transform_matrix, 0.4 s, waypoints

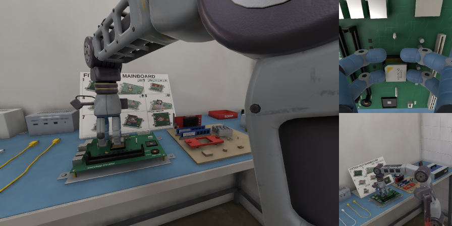R 720 204 38, 0 0 -100, 100 0 0, 17, tips 18 -19 129, 18 14 128, -18 23 131, -18 -23 131. Base. Head -19 12. Camera 305 160 214, 92 -32 -22, -32 -95 0
matrix: 0.002 1.000 0.005 0.720 1.000 -0.002 0.003 0.204 0.003 0.005 -1.000 0.038; gripper: 0.017; thumb: 0.018 -0.019 0.129; index: 0.018 0.014 0.128; middle: -0.018 0.023 0.131; ring: -0.018 -0.023 0.131
base: 0.000 0.000 0.000
head: -0.329 0.217

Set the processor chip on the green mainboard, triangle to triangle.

matrix: 0.002 1.000 0.004 0.720 1.000 -0.002 0.003 0.204 0.003 0.004 -1.000 0.028; thumb: 0.018 -0.020 0.129; index: 0.018 0.015 0.128; middle: -0.018 0.017 0.129; ring: -0.018 -0.017 0.129
head: -0.329 0.218
